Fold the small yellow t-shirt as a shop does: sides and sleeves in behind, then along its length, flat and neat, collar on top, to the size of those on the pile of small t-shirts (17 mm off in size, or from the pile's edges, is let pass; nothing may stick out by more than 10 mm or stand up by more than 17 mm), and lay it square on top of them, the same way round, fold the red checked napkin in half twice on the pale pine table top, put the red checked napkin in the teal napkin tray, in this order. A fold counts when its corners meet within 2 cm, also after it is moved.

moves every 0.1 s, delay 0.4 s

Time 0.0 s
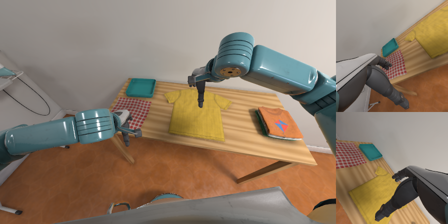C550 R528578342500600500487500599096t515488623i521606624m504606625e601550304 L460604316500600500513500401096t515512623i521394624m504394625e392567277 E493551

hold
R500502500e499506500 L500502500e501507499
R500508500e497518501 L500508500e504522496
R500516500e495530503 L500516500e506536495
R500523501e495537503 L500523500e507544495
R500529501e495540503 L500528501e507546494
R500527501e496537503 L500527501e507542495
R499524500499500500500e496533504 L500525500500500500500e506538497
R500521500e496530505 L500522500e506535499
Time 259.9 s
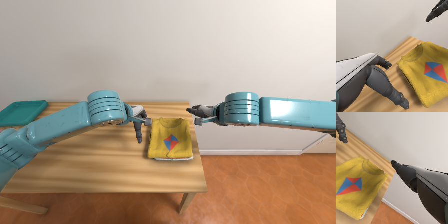C543 R531592329486599500501500600044t576576593i524629611m504641613e610544287 L475591330511599500499500400096t515513623i521394624m505394625e401566289 E500543

Rt481480497
Rt489492498
hold
hold
Rt498500500
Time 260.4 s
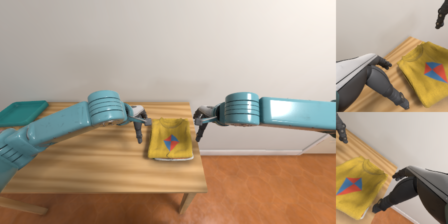C543 R531592329486599500501500600096t522490624i521606624m504607625e610544287 L475591330511599500499500400096t515513623i521394624m505394625e401566289 E500543

L504505501501500499500
L512513503504500496500
L518519504507500494500
L519520504508500493500
L519521503508501492500
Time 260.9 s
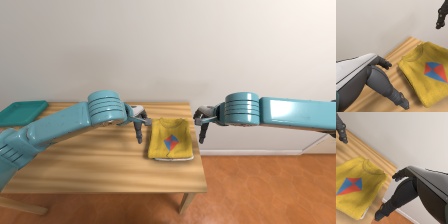C543 R531592329486599500501500600096t516488623i521606624m504607625e610544287 L476593330512599501499501400096t515513623i521394624m505394625e401567289 E500543

L520521503508501492500
L516518503507500494500
L508513501
L501509500e499502498
L499508500
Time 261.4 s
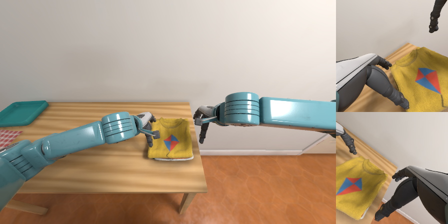C543 R531592329486599500501500600096t515488623i521606624m504607625e610544287 L487603333525596514499515401096t515513623i521394624m505394625e404576286 E500543

L500508501
L500508500
L500508500
L499508500
L500506500
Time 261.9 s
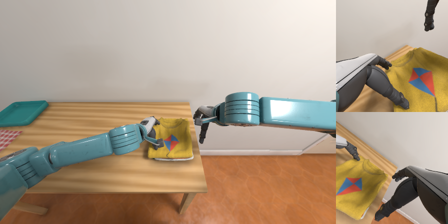C543 R531591329486599500501500600096t515488623i521606624m504607625e610544287 L488608333526595516500517401096t515513623i521394624m505394625e404579284 E500543

L500503500
hold
hold
hold
L501500500
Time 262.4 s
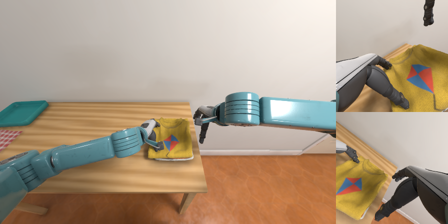C543 R531591329486599500501500600096t515488623i521606624m504607625e610544287 L488611333526595516500517401096t515513623i521394624m505394625e404581283 E500543

L502500500
hold
L502500501
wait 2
L502500500
hold
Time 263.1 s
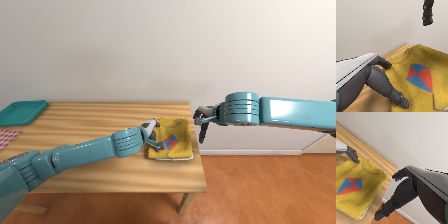C543 R531591329486599500501500600096t515488623i521606624m504607625e610544287 L488611333526595516500517401096t515513623i521394624m505394625e405581283 E500543

L502500501500501500500
hold
L501500501
L501501500t500499500
hold
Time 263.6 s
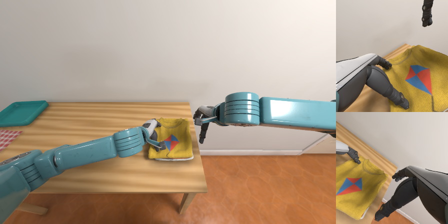C543 R531591329486599500501500600096t515488623i521606624m504607625e610544287 L489611333526595516499517401096t515513623i521394624m505394625e406581283 E500543

hold
L500500500
hold
hold
hold
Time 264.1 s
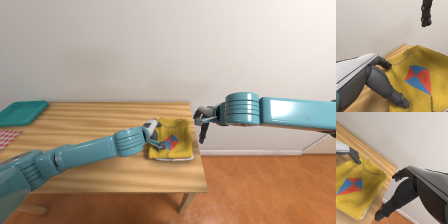C543 R531591329486599500501500600096t515488623i521606624m504607625e610544287 L489611333526595516499517401096t515512623i521394624m505394625e406581284 E500543

hold
hold
hold
hold
Lt500500499
hold
hold
Lt500499500
Lt500498500
Lt501496501
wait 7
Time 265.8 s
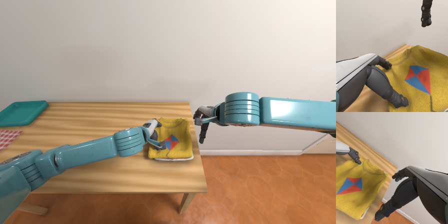C543 R531591329486599500501500600096t515488623i521606624m504607625e610544287 L489611333526595516499517401096t516508623i521394624m505394625e406581284 E500543

hold
hold
hold
hold
hold
hold
hold
hold
Lt500499500
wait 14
Lt499500500
hold
hold
Lt500503501
Lt500504500
hold
hold
hold
L500501500
L500503500501500500500
L500504500
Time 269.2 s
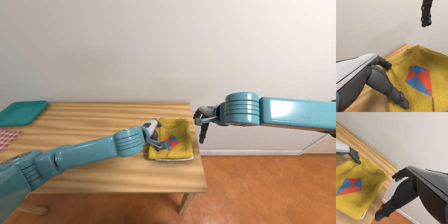C543 R531591329486599500501500600096t515488623i521606624m504607625e610544287 L489611333526595516499517401096t515512623i521394624m505394625e406581284 E500543

L500503500
L500503500
L500503500500499500500t500501500
L501502501
hold
L502500501
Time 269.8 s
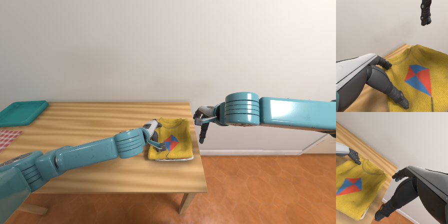C543 R531591329486599500501500600096t515488623i521606624m504607625e610544287 L489612333526595517499518402096t515512623i521394624m505394625e406582283 E500543

hold
L501500500t500499500
L501500500
L502500500
L502500501t500500499
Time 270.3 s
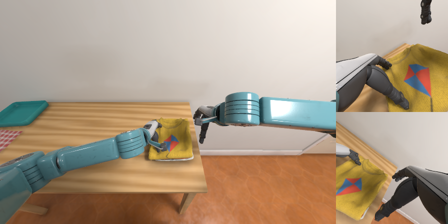C543 R531591329486599500501500600096t515488623i521606624m504607625e610544287 L490613334526595517500518402096t515513623i521394624m505394625e407582283 E500543

L502500501t500501499
Lt500503498
L502500500t500503498
hold
L501500501
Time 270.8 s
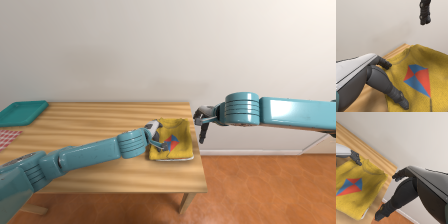C543 R531591329486599500501500600096t515488623i521606624m504607625e610544287 L491613334526595517500518402096t515513622i521394624m505394625e407582283 E500543

Lt501501500
hold
hold
hold
L500501501
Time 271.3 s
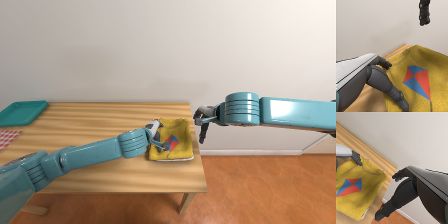C543 R531591329486599500501500600096t515488623i521606624m504607625e610544287 L491613334526595517500518402096t515516620i521394624m505394625e408582284 E500543

hold
L501501502
L501500502
hold
L500500501
L500500502
L501500502
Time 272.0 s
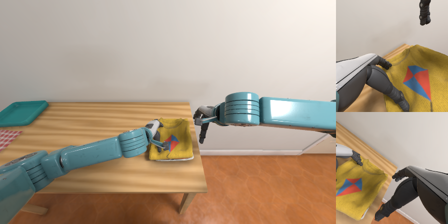C543 R531591329486599500501500600096t515488623i521606624m504607625e610544287 L492613335526595517500518402096t515517620i521394624m505394625e408582284 E500543

L501501502t500499500
hold
L500501502
hold
hold
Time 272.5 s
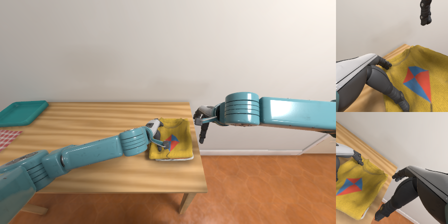C543 R531591329486599500501500600096t515488623i521606624m504607625e610544287 L492613336526595517500518402096t515517620i521394624m505394625e409582284 E500543

hold
L500496500
L500493500
L500491500e498494504
L500491500t500497503
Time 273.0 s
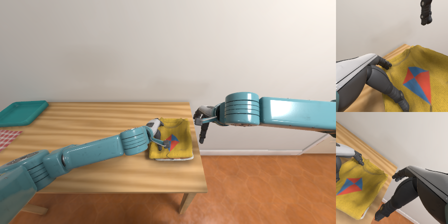C543 R531591329486599500501500600096t515488623i521606624m504607625e610544287 L492613336526595517500518402096t515517619i521394624m505394625e409582284 E500543

L500491500
L500491500t500497502
L500491500
L499491499
L492488497498500502500
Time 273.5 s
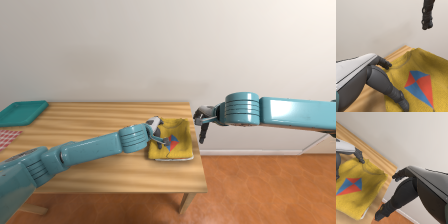C543 R531591329486599500501500600096t515488623i521606624m504607625e610544287 L492609336526595517500518402096t515513622i521394624m505394625e409580286 E500543

L484484495495500504500
L481482494494500505500
L481482493494500505500
L480483493494499505500
L480482493494499506500e491482504
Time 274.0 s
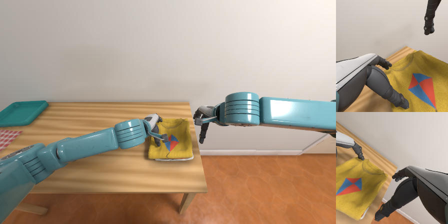C543 R531591329486599500501500600096t515488623i521606624m504607625e610544287 L488603335523596514500515401096t515512623i521394624m505394625e407577287 E500543

L480483493493500506500e491481504
L482483494494500505500
L488490496496500503500
hold
hold
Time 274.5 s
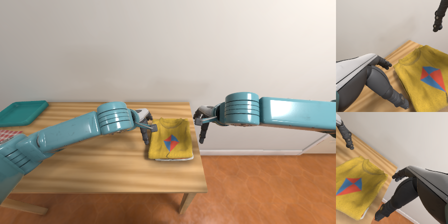C543 R531592330486599500501500600096t515488623i521606624m504607625e610544287 L478594331514599504499504400096t515512623i521394624m505394625e402569289 E500543

hold
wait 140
B500502500
B500506500
B499512500
B498517500
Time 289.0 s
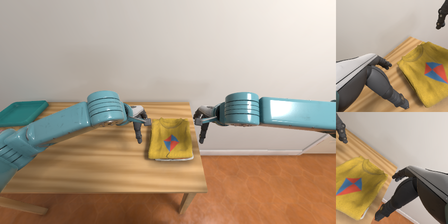C543 R531592329486599500501500600096t515488623i521606624m504607625e610544287 L475592330511599500499500400096t515512623i521394624m505394625e401566289 E500543

R499500500 B498522500
B498527500
B498531500
B498535500
B497540500
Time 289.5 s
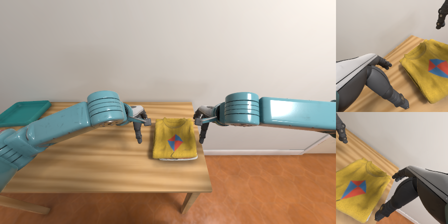C543 R531592330486599500501500600096t515488623i521606624m504607625e611544287 L475591330511599500499500400096t515512623i521394624m505394625e402566289 E500543

B497544500
B496548501
B496552501
B496555500
B496558500
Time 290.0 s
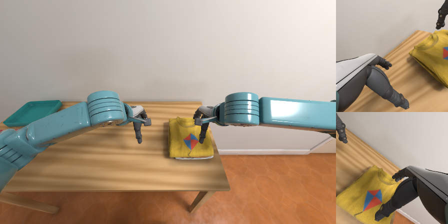C543 R531592330486599500501500600096t515488623i521606624m504607625e610544287 L475592330511599500499500400096t515512623i521394624m505394625e401566289 E500543

L500500500 B496561500
B495564500
B495566500
B495568501
B495570501
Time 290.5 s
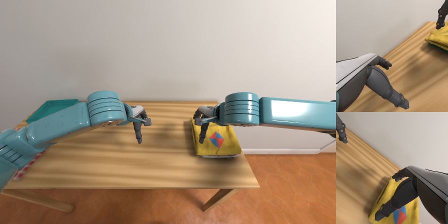C543 R531592330486599500501500600096t515488623i521606624m504607625e610544287 L475592330511599500499500400096t515512623i521394624m505394625e400566289 E500543

B495572500
B495573500
B495573500
B494573500
B494573500
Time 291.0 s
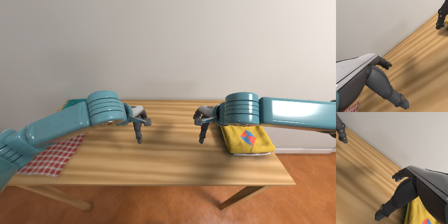C543 R531592330486599500501500600096t515488623i521606624m504607625e610544287 L475591330511599500499500400096t515512623i521394624m505394625e401566289 E500543

B495573501
B495573501
B495572500
B495570500
B495568500
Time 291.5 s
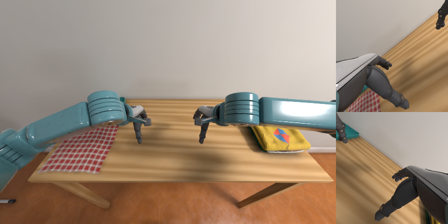C543 R531592330486599500501500600096t515488623i521606624m504607625e610544287 L475591330511599500499500400096t515512623i521394624m505394625e401566289 E500543

B495566501
B495564501
B495561500
B496558500
B496555500
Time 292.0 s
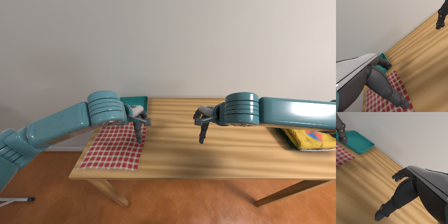C543 R531592330486599500501500600096t515488623i521606624m504607625e613544287 L475592330511599500499500400096t515512623i521394624m505394625e404566289 E500543

B496552500
B496548500
B497544500
B497540500
B498536500
